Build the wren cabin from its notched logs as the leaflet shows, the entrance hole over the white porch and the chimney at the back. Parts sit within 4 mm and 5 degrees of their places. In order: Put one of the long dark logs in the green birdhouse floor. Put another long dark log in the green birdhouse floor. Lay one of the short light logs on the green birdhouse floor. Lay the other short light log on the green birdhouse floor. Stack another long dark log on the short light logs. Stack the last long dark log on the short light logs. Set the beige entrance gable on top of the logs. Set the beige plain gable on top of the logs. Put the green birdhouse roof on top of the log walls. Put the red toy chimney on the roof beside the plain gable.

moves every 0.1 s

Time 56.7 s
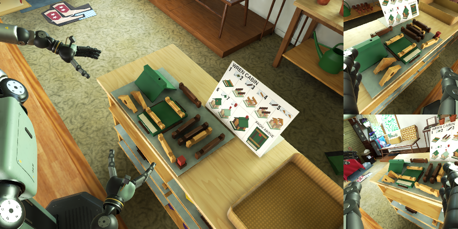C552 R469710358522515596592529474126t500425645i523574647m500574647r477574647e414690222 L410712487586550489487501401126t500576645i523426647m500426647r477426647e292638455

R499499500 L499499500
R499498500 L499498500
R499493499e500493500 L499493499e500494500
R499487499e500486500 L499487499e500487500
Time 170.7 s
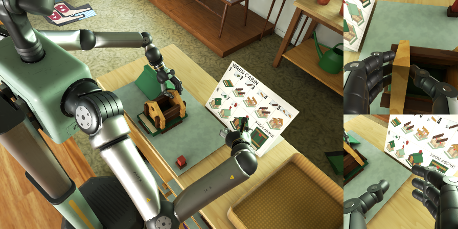C552 R568723400512560579599500485036t500472644i523526646m500526647r477526646e497693305 L508760485550571450426505433020t500520645i523483647m500482646r477482646e402692503

L499496500t500504500i500496500m500496500r500496500
L499493500t500507500i500493500m500494500r500494500
L498485500m500494500
L498476500t500503500i500496500
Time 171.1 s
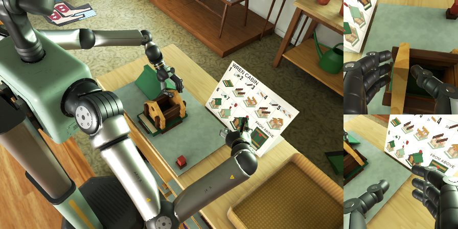C552 R568724400512560579599500485036t500472644i523526646m500526647r477526646e497693305 L508755485550571450426505433032t500526645i523476646m500476646r477476646e401691504

L498467501e499486509
L496462503
L488465511
L480472518
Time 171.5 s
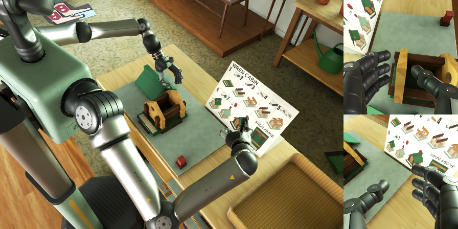C552 R568724400512559579599500485036t500472644i523526646m500526647r477526646e497693305 L507742487550571450426505433034t500526645i523475646m500475646r477476646e398686509

L479479520
L482486516
L489493509
hold
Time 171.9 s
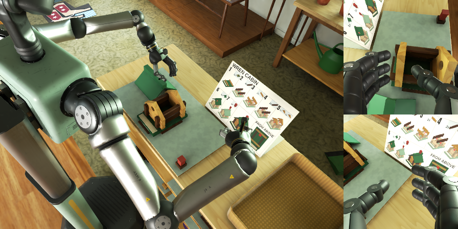C552 R568723401512560579599500485036t500472644i523526646m500526647r477526646e497693305 L500736494550571450426505433034t500526645i523475646m500475646r477476646e392684513

hold
hold
B499500499
B494504491
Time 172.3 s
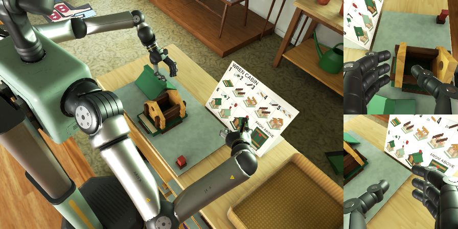C552 R568724400512560579599500485036t500472644i523526646m500526647r477526646e497693305 L500736493550571450425505434034t500526645i523475646m500475646r477476646e392684513

B485512477
B475521461
B466528448
B460533439
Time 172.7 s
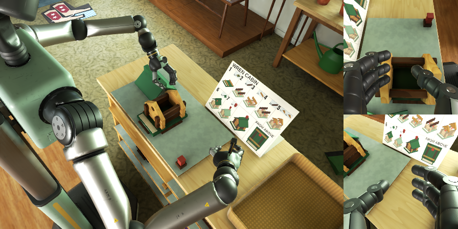C552 R553723374522559577596500472036t500472644i523526646m500526647r477526646e475693292 L498735475543571444417505444034t500526645i523475646m500475646r477476646e393684511

B455537432
B455537433
B457535436
B465530444
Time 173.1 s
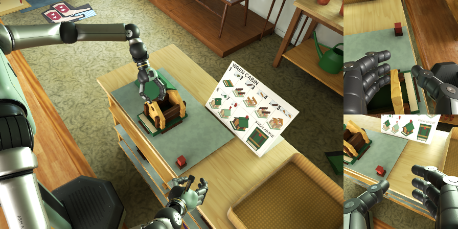C552 R522721343536559572590499456036t500472644i523526646m500526647r477526646e433692275 L485733453534570437409507459034t500526645i523475646m500475646r477476646e395683504

B474523455
B485514471
B496506489
R489493506500499499500
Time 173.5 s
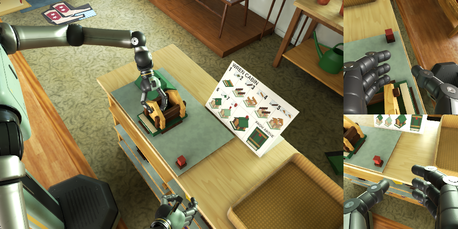C552 R513724329542559569585501447036t500472644i523526646m500526647r477526646e411692270 L486736441526571435406505468034t500526645i523475646m500475646r477476646e395683502

R490494507
hold
hold
hold
